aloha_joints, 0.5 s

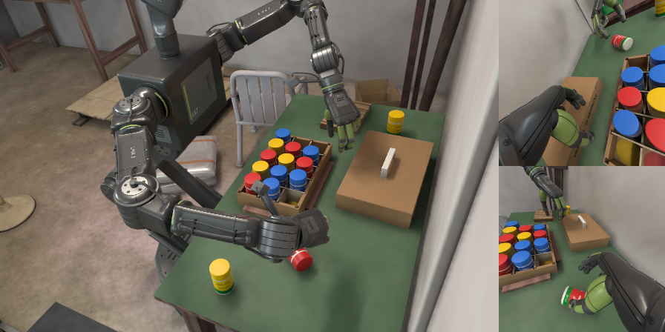R joints 89 54 -89 61 136 -81 -38, 518 -295 102, -40 32 -86, 62 78 0, 62, tips 15 8 125, 24 86 126, 7 85 125, -10 40 66, -21 39 60. L joints 117 31 -116 102 92 -40 29, 510 36 120, 1 1 -100, -71 70 0, 56, tips 15 -11 125, 24 -82 126, 6 -82 125, -10 -41 66, -21 -39 60. Torso joints 309. Base. Camera 750 -857 821, -39 65 -65, 89 44 -10
[2.041, 0.534, -2.030, 1.779, 1.614, -0.703, 0.500, 0.58, 0.015, -0.011, 0.125, 0.024, -0.082, 0.126, 0.006, -0.082, 0.125, -0.010, -0.041, 0.066, -0.021, -0.039, 0.060, 1.559, 0.934, -1.562, 1.058, 2.373, -1.420, -0.658, 0.65, 0.015, 0.008, 0.125, 0.024, 0.086, 0.126, 0.007, 0.085, 0.125, -0.010, 0.040, 0.066, -0.021, 0.039, 0.060, 0.309, 0.000, 0.000, 0.000]

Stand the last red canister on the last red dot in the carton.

[2.043, 0.535, -2.029, 1.781, 1.617, -0.705, 0.499, 0.58, 0.015, -0.011, 0.125, 0.024, -0.082, 0.126, 0.006, -0.082, 0.125, -0.010, -0.041, 0.066, -0.021, -0.039, 0.060, 1.490, 0.803, -1.549, 0.718, 2.431, -1.581, -0.798, 0.64, 0.015, 0.008, 0.125, 0.024, 0.086, 0.126, 0.007, 0.086, 0.125, -0.010, 0.040, 0.066, -0.021, 0.039, 0.059, 0.308, 0.000, 0.000, 0.000]
